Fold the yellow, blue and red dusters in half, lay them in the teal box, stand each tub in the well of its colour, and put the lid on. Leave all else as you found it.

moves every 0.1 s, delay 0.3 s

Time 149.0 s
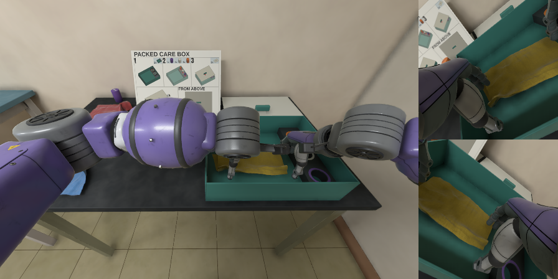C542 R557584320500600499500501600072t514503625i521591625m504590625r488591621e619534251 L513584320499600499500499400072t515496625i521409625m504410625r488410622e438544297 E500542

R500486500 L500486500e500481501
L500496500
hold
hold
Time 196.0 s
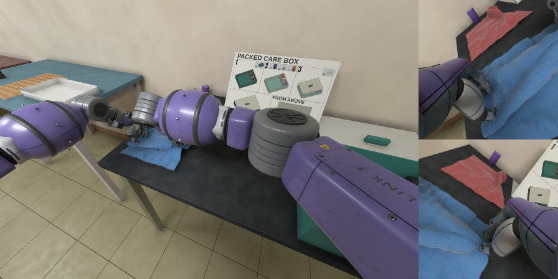C542 R471597354500600500540500592000t516532624i523545624m504546625r488547622e529543296 L428606367499600500460500408030t515476624i521430626m504430625r488430622e397551274 E500542

hold
L500502500t500498500i500503500m500503500r500503500
L501502501t500496500i500505500m500505500r500505500
L501503503i500506500m500505500r500505500
L501503503t500495500i500506500m500505500r500505500
L501503503t500496500i500506500m500505500r500505500
L501503503t500496500i500506500m500505500r500505500
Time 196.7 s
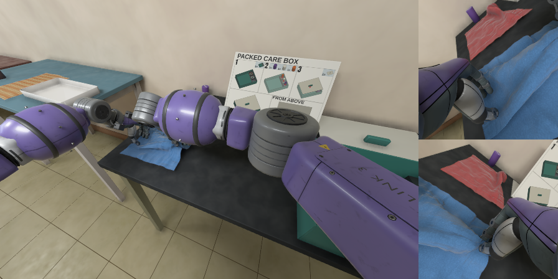C542 R471597354500600500540500592000t516532624i523545624m504546625r488547622e529543296 L428606367498600501460500408028t515475624i521432626m504433625r488432622e397551275 E500542

L501503503t500496500i500506500m500505500r500505500
L501503502t500496500i500506500m500505500r500505500
L501503502t500496500i500506500m500505500r500505500
L501503503t500496500i500507499m500505500r500505500
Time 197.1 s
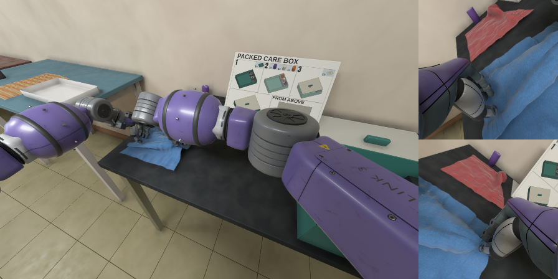C542 R471597354500600500540500592000t516532624i523545624m504546625r488547622e529543296 L429607369499600501460500408015t515470624i521439626m504440625r488439622e399552276 E500542

L501503503t500496500i500507499m500505500r500505500
L501503502t500495500i500506499m500505500r500505500
L502503502t500495500i500505499m500505500r500505500
L502503503t500494500m500505500r500505500
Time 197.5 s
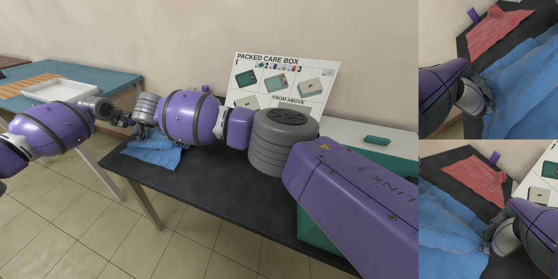C542 R471597354500600500540500592000t516532624i523545624m504546625r488547622e529543296 L430607370499600501460500408004t515465624i521446626m504446625r488445622e400552277 E500542

L502503504t500494498m500501499
Lt502485495i499506497m500503498
Lt502477492i498510496m500504498
L500502502t503477492i498511496m500505498
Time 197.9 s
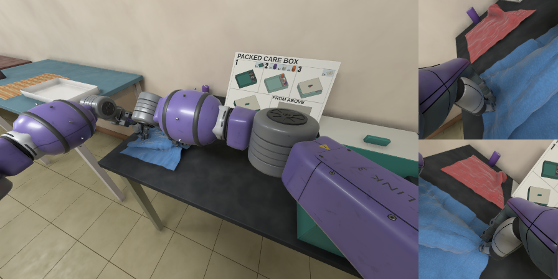C542 R471597354500600500540500592000t516532624i523545624m504546625r488547622e529543296 L430606372498600500460500408000t514465626i521452625m504452626r488451622e402552279 E500542

hold
hold
Lt504479492
L500500500m501503498
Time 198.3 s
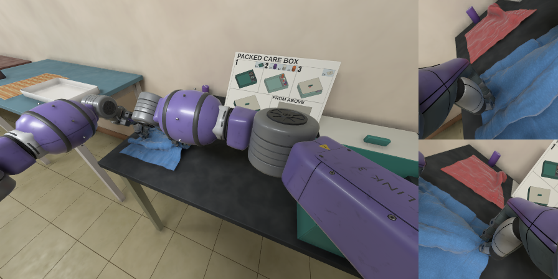C542 R471597354500600500540500592000t516532624i523545624m504546625r488547622e529543296 L431607372498600500460499408000t513460625i518452625m504454625r488453622e402552279 E500542

Lt503488495i503503499m500497500r499494500
Lt503504499i503491501m499484501r499484501
L499494500t502516500i502477502m500475503r499477500
L500489500t502517500i501478500m501483500r500482500
L500486500i501484500m501489500r501491499
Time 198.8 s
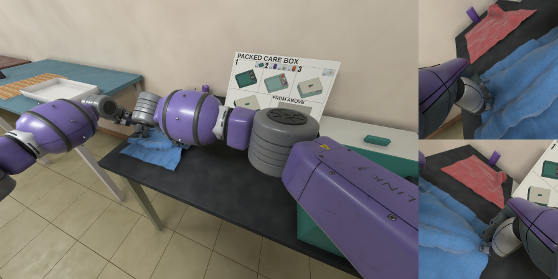C542 R471597354500600500540500592000t516532624i523545624m504546625r488547622e529543296 L431607372498600500460499408000t513461624i519452625m504452625r487450622e402552279 E500542

L500486500t500505500m500496499r501496499
L499486500
L499486498501500499500r500499500
L495489492505500497500
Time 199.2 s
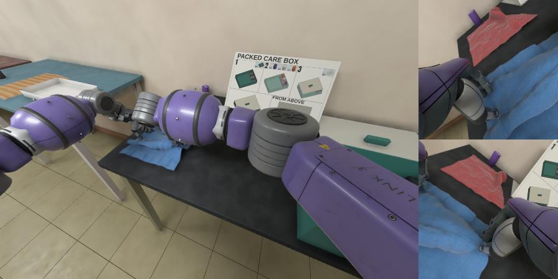C542 R471597354500600500540500592000t516532624i523545624m504546625r488547622e529543296 L431602372498600500460500408032t515477624i521429625m504430626r487429622e402550279 E500542

L492492486509501495500
L488495479512501493500
L487497475514500492500
L486499473515500491500
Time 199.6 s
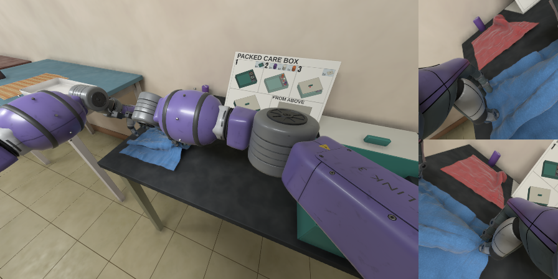C542 R471597354500600500540500592000t516532624i523545624m504546625r488547622e528543296 L430597371500600504460503408034t515478624i521429626m504429625r488428621e398549276 E500542

L487502475514501491500
L491512484509501494500
L496522493
L500523499501500499500
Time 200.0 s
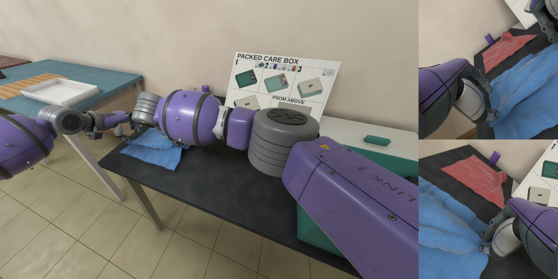C542 R471597354500600500540500592000t516532624i523545624m504546625r488547622e529543296 L424595360512596526461529412034t515478624i521429626m504429625r488428621e385550260 E500542

L500520500
L499511500e501501502
hold
hold
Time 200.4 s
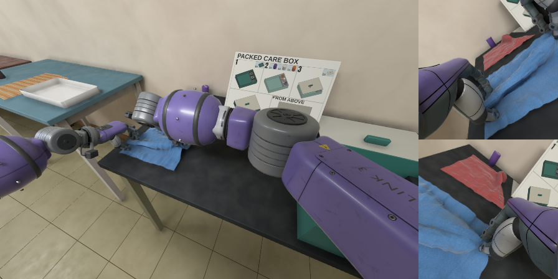C542 R471597354500600500540500592000t516532624i523545624m504546625r488547622e529543296 L423603358516593532462536415034t515478624i521429626m504429625r488428621e383553253 E500542

hold
L497503492
L494503484
L491502479499500500500t500503501
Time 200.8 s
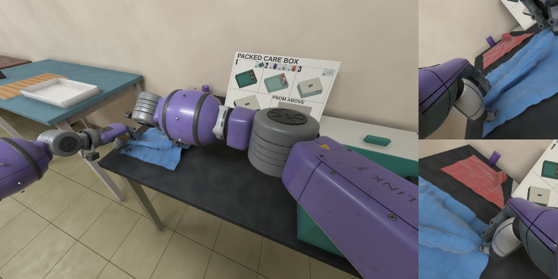C542 R471597354500600500540500592000t516532624i523545624m504546625r488547622e529543296 L423604358516593532462536415034t515477624i521429626m504429625r488428621e383553253 E500542

L491501478t500505501
L491501478t500507501
L492499479
L493491484499500501500t499508501
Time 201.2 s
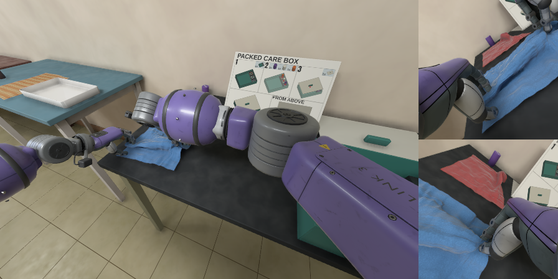C542 R471597354500600500540500592000t516532624i523545624m504546625r488547622e529543296 L420605351516593532462536415030t515474624i521428626m504429625r488428621e380551249 E500542

L497482493498500501500
L507481513493500503500t500502500
L515487530488500506500t500497500
L518493537486500507500
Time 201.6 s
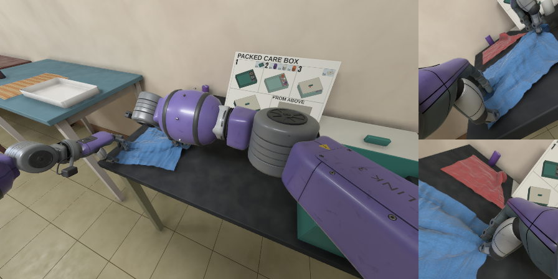C542 R471597354500600500540500592000t516532624i523545624m504546625r488547622e529543296 L417602344515594531462534414037t515480625i521429626m504429625r488428621e377546242 E500542

L516497534487500507500
L513499527489500506500e524502541
L510500520492499504500
L505499511496499502500
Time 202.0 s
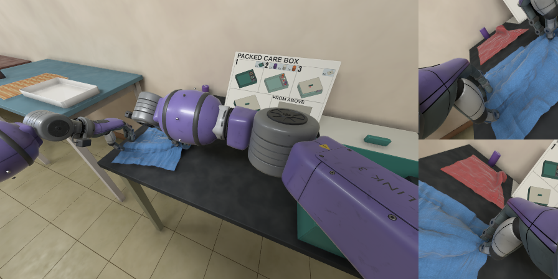C542 R471597353500600500540500592000t516532624i523545624m504546625r488547622e529543296 L422598355508599515460517410035t515478625i521429626m504429625r488428621e382549253 E500542

hold
hold
hold
hold
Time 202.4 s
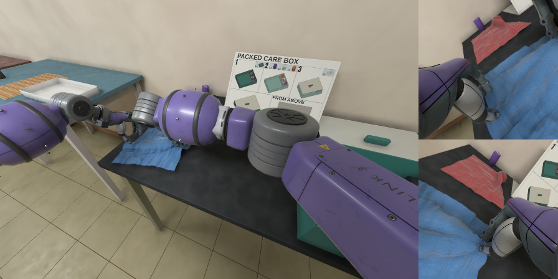C542 R471597354500600500540500592000t516532624i523545624m504546625r488547622e528543296 L425598361503600504460505409035t515478625i521429626m504429625r488428621e390550267 E500542

L499506498500500501500
L498512497501501501500
L499516498
L500516500501500501500
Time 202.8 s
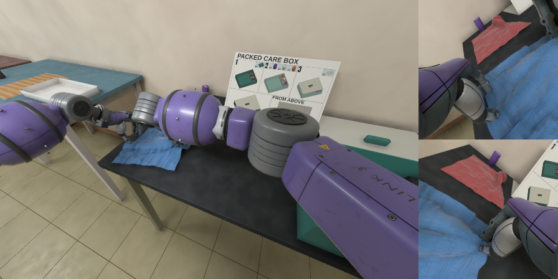C542 R471597354500600500540500592000t516532624i523545624m504546625r488547622e529543296 L425598361503600505460506409035t515478625i521428626m504429625r488428621e390549267 E500542

L501514501
L500512501
L500508500
L500503500
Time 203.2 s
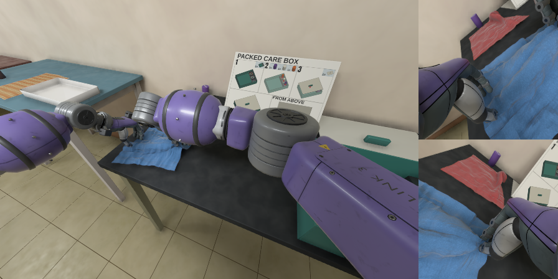C542 R471597354500600500540500592000t516532624i523545624m504546625r488547622e529543296 L425604361502600506459506409035t515478625i521429626m504429625r488428621e390552266 E500542

hold
hold
L501502502t500499499
L502502506
L503501509
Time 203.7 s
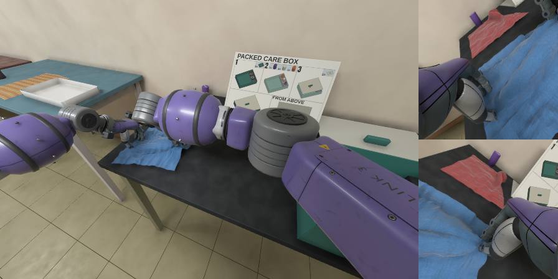C542 R471597354500600500540500592000t516532624i523545624m504546625r488547622e529543296 L425606361501600506459506409035t515478625i521428626m504429625r488428621e391553267 E500542

L504501510
L505500510t500496500
L505500509
L504500510t501496500
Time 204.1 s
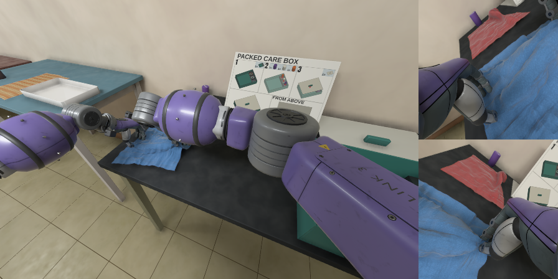C542 R471597354500600500540500592000t516532624i523545624m504546625r488547622e529543296 L426606364501600506459506409037t515480624i521428626m504429625r488428621e392553268 E500542

L504501510t501496500
L503501507
L502500503
L501501501
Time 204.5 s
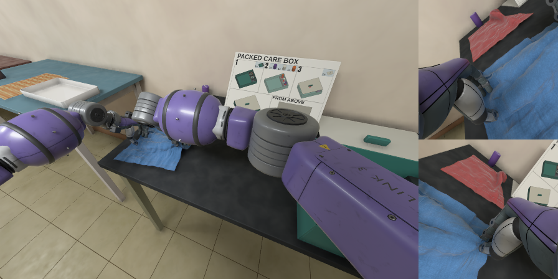C542 R471597354500600500540500592000t516532624i523545624m504546625r488547622e529543296 L428606368502600506459506409034t515477624i521428626m504429625r488428621e396554272 E500542

Lt500499500
hold
hold
hold
L500502500499500500500t500500499
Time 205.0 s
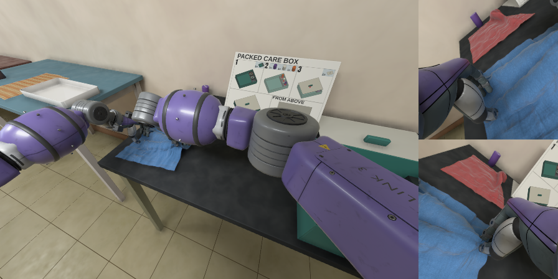C542 R471597354500600500540500592000t516532624i523545624m504546625r488547622e529543296 L429606369501600506459506409034t515477625i521429626m504429625r488428621e397554273 E500542

L500504501496500501500
L500504501496500502500
L500504501498500501500
hold
Lt500500501
hold
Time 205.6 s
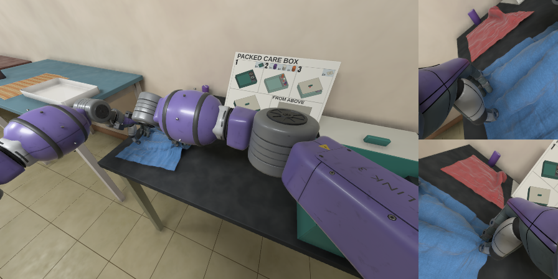C542 R471597354500600500540500592000t516532624i523545624m504546625r488547622e529543296 L429607369500600502459502409034t515477624i521428626m504429625r488428621e399554275 E500542

L500504500
L499505500
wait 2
Lt500498500i500503500m500503500r500503500
L500505501t500495500i500506500m500505500r500505500
L501505502499500500500r500505500
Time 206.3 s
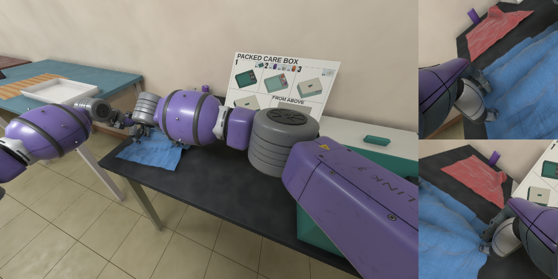C542 R471597354500600500540500592000t516532624i523545624m504546625r488547622e528543296 L429607369500600501459501409034t515477624i521429626m504429625r488428621e399554276 E500542

L501504503t500499500i500506500m500505500r500505500
L501505504t501495499i500502499m500501500r500506500
L501504504t501486497i499506498m500503499r500506500
L501504503t502477495i499508497m500503498
L501504503501500500500t502476495i500508498m500504499
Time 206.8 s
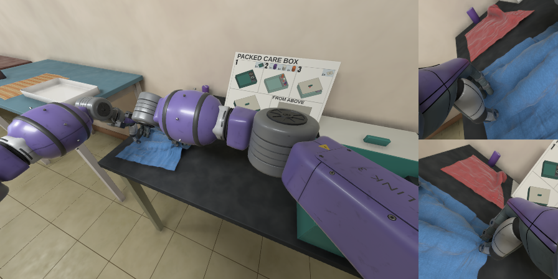C542 R471597354500600500540500592000t516532624i523545624m504546625r488547622e529543296 L429607370500600500459500409030t515479625i521434626m504434625r488434621e400553277 E500542

Lt502483495
Lt501489497i500506499m501503500r500502500
Lt500494498i500505499m501503499r500503500
Lt500496499
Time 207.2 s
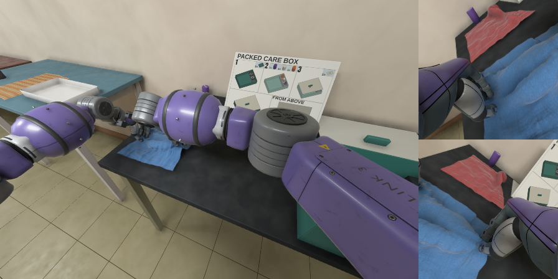C542 R471597354500600500540500592000t516532624i523545624m504546625r488547622e529543296 L430607371500600500459500409012t516466623i521441624m504438624r488440621e401554278 E500542

Lt500498500m500502500r500503500
Li500504500
L500503500t500493498i499506499m500503500
Lt500492497i499507498m500504499r500501500
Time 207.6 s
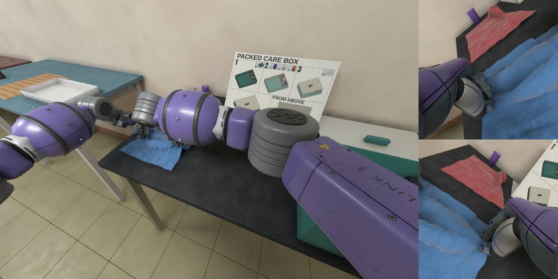C542 R471597354500600500540500592000t516532624i523545624m504546625r488547622e529543296 L429607371500600501459501409003t516459621i521443624m505440624r488443622e401554277 E500542

L500504501t500491497i499508498m500504499r500502500
Lt501490497m500504499
L499503501r500502500
Lt501489496i500508497m500504499r500502500
Lt501488496m500505499
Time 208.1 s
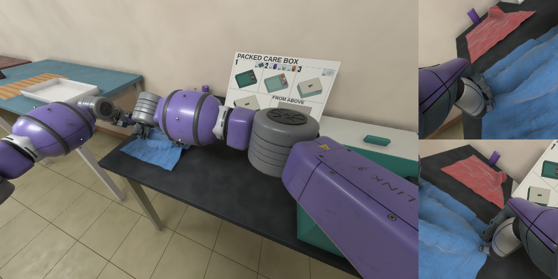C542 R471597354500600500540500592000t516532624i523545624m504546625r488547622e529543296 L430607371500600501459501409002t516460622i520444624m504442624r488445622e401554278 E500542

hold
Li500509497m500505498r500501500
Lr500501500
L500501501
Lt501487495m500505498r500501500
L500502500i499509496
Lr500501500
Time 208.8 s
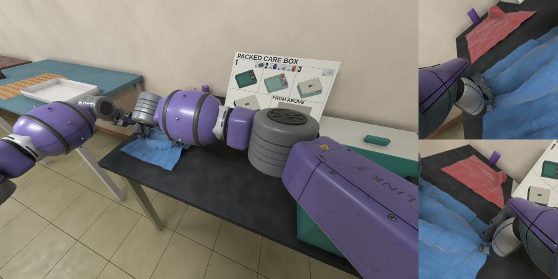C542 R471597354500600500540500592000t516532624i523545624m504546625r488547622e529543296 L430606372500600501459501409001t516460623i521445625m504443625r487448622e402554278 E500542

L499500500
L500493500
L501486500
L501481500t501487495
L501481500499500500500
L501488500
